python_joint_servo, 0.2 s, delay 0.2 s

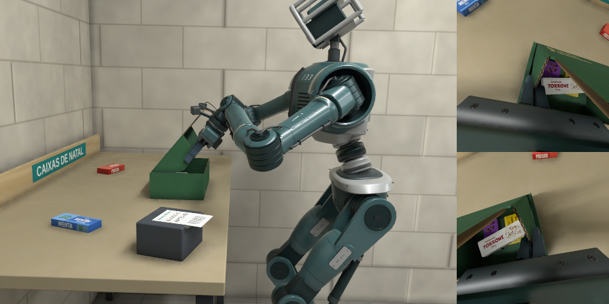R joints 59 36 -68 122 -149 95 76, 487 -114 125, 64 -1 -77, -6 -100 -4, 3. L joints 58 36 -65 122 -148 95 73, 488 115 132, 63 -1 -77, 3 -100 4, 3. Torso joints 348. Base. Camera 358 1391 388, 0 -98 -18, -100 -1 2
right.servo_j([1.026, 0.621, -1.181, 2.128, -2.606, 1.661, 1.327])
right.gripper.move(0.003)
left.servo_j([1.018, 0.624, -1.139, 2.132, -2.578, 1.661, 1.275])
left.gripper.move(0.003)
torso.move(0.348)
base.move(0.000, 0.000, 0.000)

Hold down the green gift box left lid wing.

right.gripper.move(0.016)
left.servo_j([1.015, 0.625, -1.135, 2.129, -2.573, 1.657, 1.277])
left.gripper.move(0.004)
